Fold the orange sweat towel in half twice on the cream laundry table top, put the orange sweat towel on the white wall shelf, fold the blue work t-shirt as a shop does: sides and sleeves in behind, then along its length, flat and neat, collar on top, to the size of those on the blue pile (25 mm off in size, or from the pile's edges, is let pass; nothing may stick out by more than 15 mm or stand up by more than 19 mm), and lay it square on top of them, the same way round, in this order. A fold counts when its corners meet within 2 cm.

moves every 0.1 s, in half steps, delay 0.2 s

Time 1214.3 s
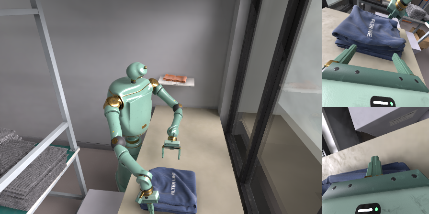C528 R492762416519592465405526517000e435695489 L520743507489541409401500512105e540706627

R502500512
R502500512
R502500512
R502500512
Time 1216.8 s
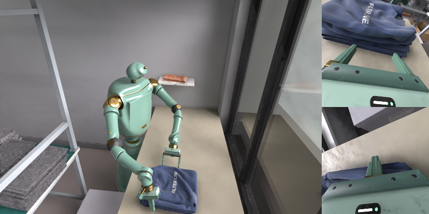C528 R492762421519592465405526517000e429698488 L519763503483545412402500519105e535703616

L498520488
L497514492
hold
hold
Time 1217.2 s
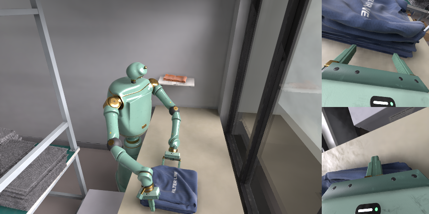C528 R492762421519592465405526517000e429698488 L519767500483545412402500519105e531704611

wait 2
L500500500
L500500498
L499498496
L499498496
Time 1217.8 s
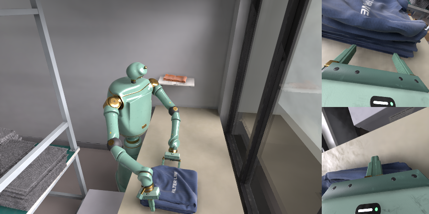C528 R492762421519592465405526517000e429698488 L519767500483545413402500519105e530704610

L499498494
L499498492
L497498490
L497498490
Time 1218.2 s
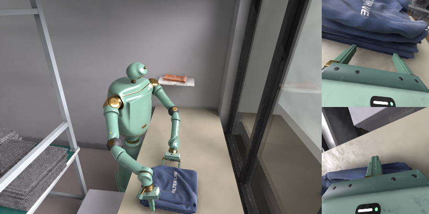C528 R492762421519592465405526517000e429698488 L519767499483545413402500519105e529703608

L499500490
L498498488
L499498490
L497498490
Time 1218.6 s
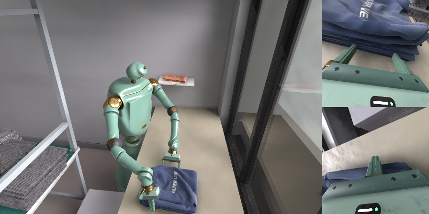C528 R492762421519592465405526517000e429698488 L518767497483545413402500519105e527702605

L497498490
L497498490
hold
hold
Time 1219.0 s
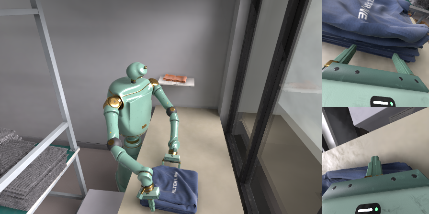C528 R492762421519592465405526517000e429698488 L519767495483546413402500518105e525701603

hold
hold
hold
hold
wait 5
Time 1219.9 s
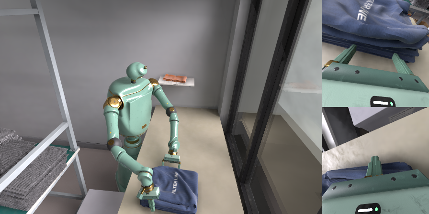C528 R492762421519592465405526517000e429698488 L518767495483546413402500518105e524701603

hold
R501500504
hold
R501500506
R499500508
R499500510
R501498510
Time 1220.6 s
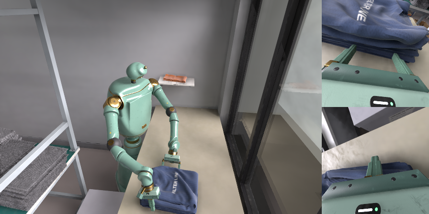C528 R492762422519592465405526517000e428698488 L518767495483546413402500518105e524701603

R501498510
R501500508
R499500508 L498500498
hold
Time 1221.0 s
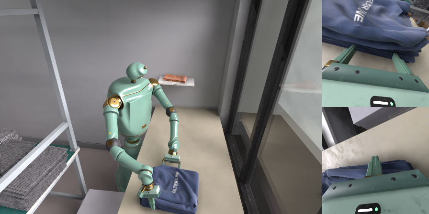C528 R493762424519592465405526517000e427699488 L518767495483546413402500518105e524701603

R501500504
R501500504
hold
hold
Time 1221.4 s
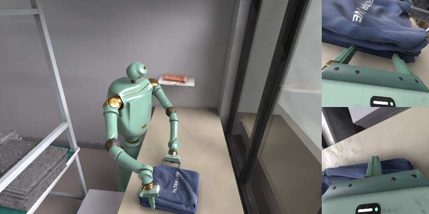C528 R493762425519592465405526517000e426699488 L518767494483546413402500518105e524701603

hold
hold
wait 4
R499494492 L500500512
R497486482 L501500524
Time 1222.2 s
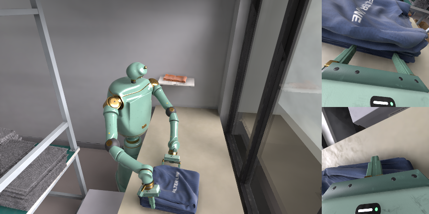C528 R493762425519592465405526517000e426699488 L518767494484545412402500518105e524701603

R497474476 L505498536
R495464479500500500513 L506494542500502500497
R496450488 L506488542
R500436500500500500511 L505482538
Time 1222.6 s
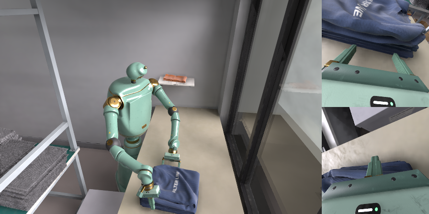C528 R492757421519592466405526517013e428696487 L519766501483546413402500519102e531703611

R501428508 L505476534
R500428512500500502510 L504472528500500500497
R502440514500496502500 L503476522
R504452514498492500505 L502480514
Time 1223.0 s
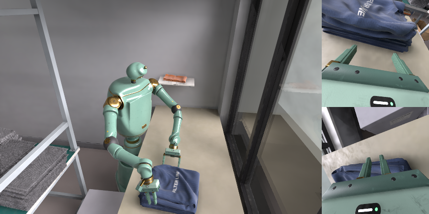C528 R492743422519592466405526517034e424692485 L520762508483546413402500519099e538704621

R504464514498484500500 L501484510498498500500
R504470514498474502504 L501486508498496500495
R506472515498470502500 L501488508498496500500
R507474517496470501505 L503486506
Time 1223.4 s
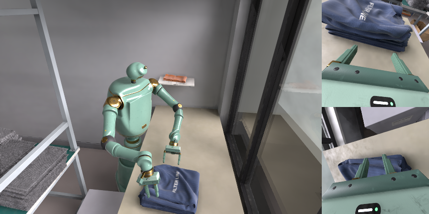C528 R493734424522592467403525505043e421690483 L521758511485545412402500517094e540705625

R507476517496470501500 L501488504498498500500
R509476517496470503504 L503488504498496500496
R509476519496470503500 L501488506498496500500
R509478521496470501505e489488496 L503486506498496500497
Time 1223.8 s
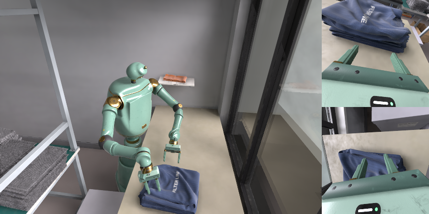C528 R495729428528591470404524482052e419689483 L522756512487544411401500515090e540706628

R509480521498470500500 L501488506498496500500e494516515
R509480519498470502505 L501488506498496500500
R511480521496470503500 L503490506
R513480522496472501504 L503488504498498500496
